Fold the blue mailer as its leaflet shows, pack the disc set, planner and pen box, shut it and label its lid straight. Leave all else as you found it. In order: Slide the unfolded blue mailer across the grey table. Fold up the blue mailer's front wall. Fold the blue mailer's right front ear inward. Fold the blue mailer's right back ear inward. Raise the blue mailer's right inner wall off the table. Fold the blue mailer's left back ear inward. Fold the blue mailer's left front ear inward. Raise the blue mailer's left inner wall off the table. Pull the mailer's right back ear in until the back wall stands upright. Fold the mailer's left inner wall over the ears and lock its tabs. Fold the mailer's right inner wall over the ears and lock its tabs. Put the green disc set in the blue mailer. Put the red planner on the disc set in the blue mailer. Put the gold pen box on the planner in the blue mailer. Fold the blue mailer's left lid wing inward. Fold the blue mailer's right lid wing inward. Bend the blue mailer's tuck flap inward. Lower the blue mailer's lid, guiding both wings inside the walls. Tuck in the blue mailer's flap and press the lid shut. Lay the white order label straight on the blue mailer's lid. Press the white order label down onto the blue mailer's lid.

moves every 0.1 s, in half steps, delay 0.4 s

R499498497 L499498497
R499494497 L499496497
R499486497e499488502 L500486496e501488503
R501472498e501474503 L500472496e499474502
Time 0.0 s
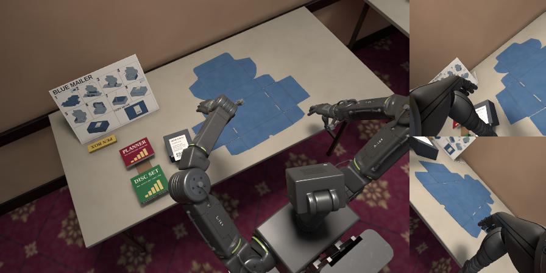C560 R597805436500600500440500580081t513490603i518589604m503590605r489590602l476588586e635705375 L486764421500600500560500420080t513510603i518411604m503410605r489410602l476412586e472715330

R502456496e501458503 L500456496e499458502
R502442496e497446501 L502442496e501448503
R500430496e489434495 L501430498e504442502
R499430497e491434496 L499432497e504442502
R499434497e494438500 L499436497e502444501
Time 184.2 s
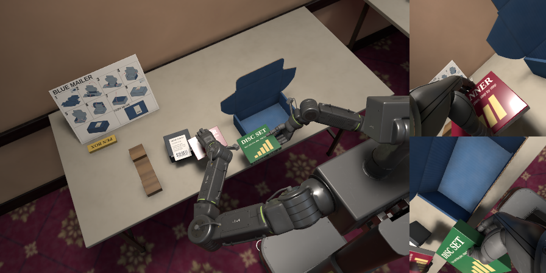C560 R542801417407522469520598507018t513522605i519552605m505553605r490553602l477553592e650784410 L479804414487596525544528415080t513514602i517407602m503408604r490408601l476414587e482761308

hold
R505498513500498500500
R509498532503498499500
R512498565504496495500t504537482i497479491r501494498e501464546
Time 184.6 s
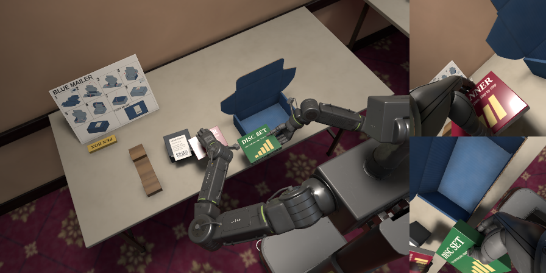C560 R543801417407521469520598507018t513522605i519552605m505553605r490553602l477553592e650784410 L480804414487596525544528414080t513514602i517407602m503408604r490408601l476414587e482761308

R516496593508494492500e498448562
R520496619508492490500e496430574 Lt495487502i500515505
R521494632508490490500i493478490m499493498r500495498e489422573
R523494637509490489500e483420569
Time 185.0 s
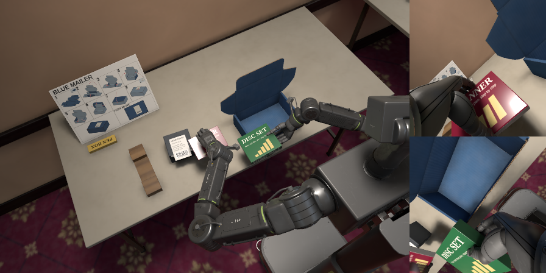C560 R543801419408522469521598507018t513522605i519552605m505553605r490553602l477553592e650784410 L480804414487596525544528414080t513514602i517407602m503408604r490408601l476414587e482761308

R522498635509490489500e472424562
R520518625508492490500i497479490e463438548
R513542609508494492500
R507568577t504537482i499480492m500492497
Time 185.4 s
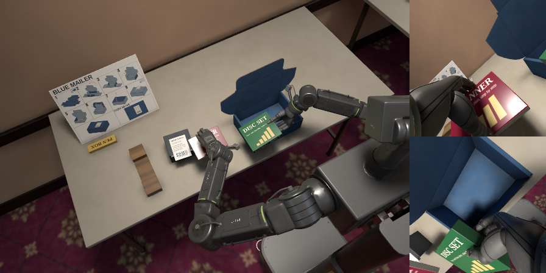C560 R545802435410528466525596512018t514521605i523551605m505552605r491553602l478554592e649774420 L480804414487596525544528414080t513514602i518406602m503407604r490408601l476414587e482761308

R502586542i503482493l499499500
R500594515503500499500
R501592503i502479492
R502576496t502535482i500477490l500499500
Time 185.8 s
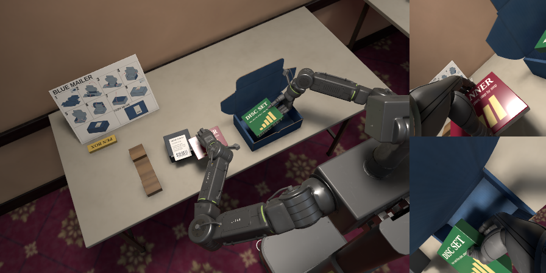C560 R548804455414534462530594517018t513522604i514553605m504552605r490551601l478552592e644764429 L480804414487596525544528414080t513514602i518406602m503407604r490408601l476414587e482761308

R503556497
R503536497t501535483i503479492m501491496r500497499l500499500
R503522497
hold
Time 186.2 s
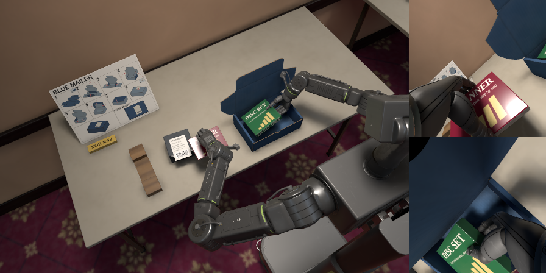C560 R548818461415536462530593519018t515523604i516554606m504553605r490552601l477551592e638767427 L480804414487596525544528414080t513514602i518406602m503407604r490408601l476414587e482761308

R502504496
Rt500534483l500499500
hold
R503498499
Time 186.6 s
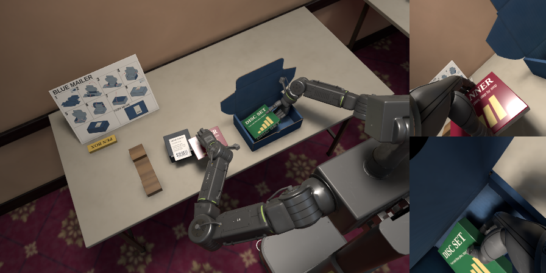C560 R548826461415536462531593519017t515523604i513554606m503553605r490551601l477550592e635769425 L480804414487596525544528414080t513514602i518406602m503407604r490408601l476414587e482761308

hold
R503498499t499527490i504482493m501493497r500498499l500499500
Rt499510497i502494498m500497499r500499500
Rt500499500i499500500m500501500r500501500l500501500
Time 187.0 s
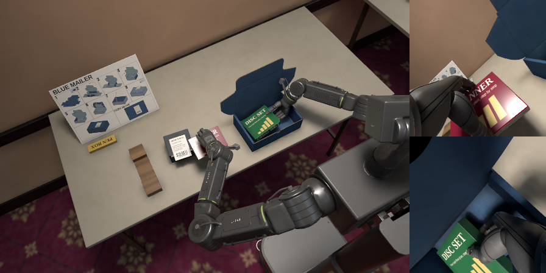C560 R548827461415536462531593519017t514523604i513554606m503553605r490551601l477550592e635769425 L480804414487596525544528414080t513514602i518406602m503407604r490408601l476414587e482761308

Ri498502500r500501500l500501500
Rt501500499i499502500m500502500r500502500l500502500
Rt501499500i499503500m500502500r500502500l500502500
Rt501497500i499505500m500505500r500505500l500505500
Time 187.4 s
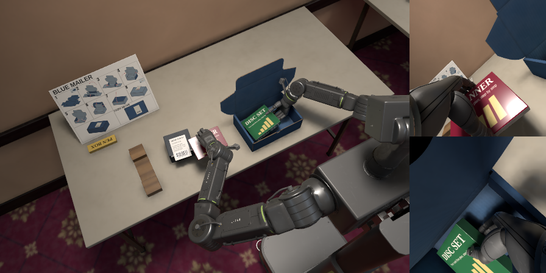C560 R548827461415536462531593519019t513522605i515554606m504553605r490552601l477551592e634769425 L480804414487596525544528414080t513514602i518406602m503407604r490408601l476414587e482761308

Rt500498500i501503500m500503500r500506500l500505500
Rt499500500i503502500r500504500l500505499
Rt499501500i503500500l500506499
Rt499500500i503501499m500502499r500501500l500507499
